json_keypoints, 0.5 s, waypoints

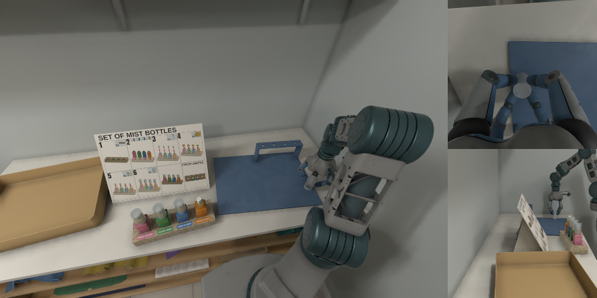R 419 -315 58, -1 0 -100, 75 66 0, 31, tips 0 -25 157, 25 0 158, 0 25 157, -26 0 157. Base. Camera 21 148 716, 71 -13 -70, -18 -98 0
{"arm": {"points": [419.5, -315.3, 178.3, 399.6, -332.0, 58.3, 438.1, -297.8, 58.2], "thumb": [0.0, -25.3, 157.2], "index": [24.8, 0.0, 157.5], "middle": [0.0, 25.2, 157.4], "ring": [-25.7, 0.0, 157.3]}, "base": [0.0, 0.0, 0.000]}

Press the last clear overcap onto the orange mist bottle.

{"arm": {"points": [420.4, -311.3, 196.0, 405.7, -322.4, 76.1, 431.5, -299.4, 75.8], "thumb": [0.0, -12.3, 151.2], "index": [4.8, 0.0, 147.5], "middle": [0.0, 4.1, 147.4], "ring": [-5.7, 0.0, 147.3]}, "base": [0.2, 0.1, 0.000]}
